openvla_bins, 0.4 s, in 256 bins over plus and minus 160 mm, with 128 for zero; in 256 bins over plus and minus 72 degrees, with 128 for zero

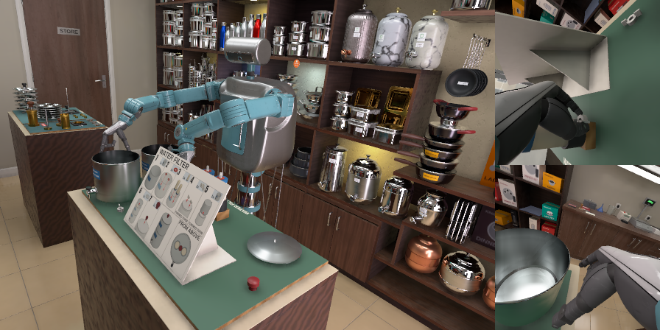R -585 -60 1414, 11 99 2, -89 10 -44, 71, tips 16 -13 123, 15 104 124, 6 43 75. L -234 85 1306, 27 92 29, 10 -33 94, 8, tips 15 -30 124, 15 -62 125, 7 -45 65. Base. Camera 632, 7 -94 -34

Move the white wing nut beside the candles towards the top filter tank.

128 128 128 128 128 128 189 128 128 128 128 128 128 128 128 128 133 109 198 126 157 138 0 128 128 128 128 128 128 128 128 128 128 128 128
